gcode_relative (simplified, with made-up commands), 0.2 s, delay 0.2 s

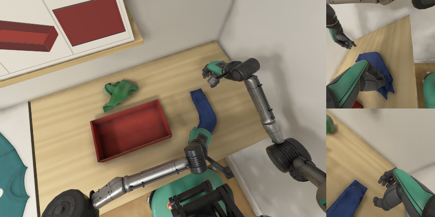R 575 -238 81, -2 -1 -100, 100 0 -2, 42, tips 15 19 124, 21 75 126, 4 76 125, -13 76 121, -28 77 109. L 338 -76 33, -4 5 -100, -60 80 6, 0, tips 14 -42 126, 21 -49 125, 4 -50 126, -13 -47 122, -27 -49 109. Base. Camera 300 103 676, 35 -14 -93, -38 -93 0

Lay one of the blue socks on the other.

T1 G91 G1 X0.0 Y0.0 Z0.0 A0.0 B0.0 C0.0 S42.2
T2 G91 G1 X1.0 Y-2.2 Z4.4 A2.2 B1.8 C0.0 S0.4
